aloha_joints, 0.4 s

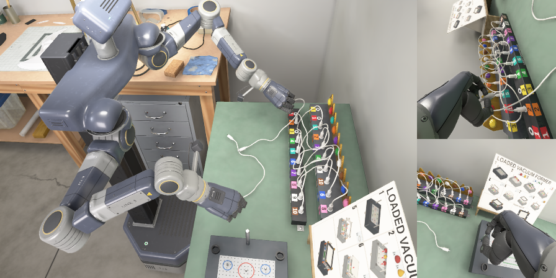R joints 91 87 -69 110 88 -72 34, 443 -352 258, 5 26 -96, 98 -17 0, 0, tips 18 36 106, 18 57 108, 6 44 75, -10 40 66, -22 39 60. L joints 47 96 -113 96 17 -21 32, 625 160 151, 70 21 -68, -41 90 -14, 1, tips 18 -34 106, 19 -55 108, 7 -45 63, -10 -43 56, -22 -42 51. Torso joints 552. Base. Camera 537 -780 1032, -19 64 -74, 98 16 -11
[0.820, 1.668, -1.979, 1.682, 0.300, -0.363, 0.563, 0.01, 0.018, -0.034, 0.106, 0.019, -0.055, 0.108, 0.007, -0.045, 0.063, -0.010, -0.043, 0.056, -0.022, -0.042, 0.051, 1.585, 1.516, -1.203, 1.912, 1.530, -1.252, 0.591, 0.00, 0.018, 0.036, 0.106, 0.018, 0.057, 0.108, 0.006, 0.044, 0.075, -0.010, 0.040, 0.066, -0.022, 0.039, 0.060, 0.552, 0.000, 0.000, 0.000]

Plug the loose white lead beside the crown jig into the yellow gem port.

[0.876, 1.480, -1.923, 1.292, 0.006, 0.058, 0.326, 0.00, 0.020, -0.046, 0.100, 0.021, -0.044, 0.102, 0.007, -0.045, 0.063, -0.010, -0.043, 0.056, -0.021, -0.041, 0.052, 1.585, 1.516, -1.203, 1.911, 1.530, -1.252, 0.590, 0.00, 0.018, 0.036, 0.106, 0.018, 0.057, 0.108, 0.007, 0.043, 0.074, -0.010, 0.040, 0.065, -0.021, 0.039, 0.060, 0.553, 0.000, 0.000, 0.000]
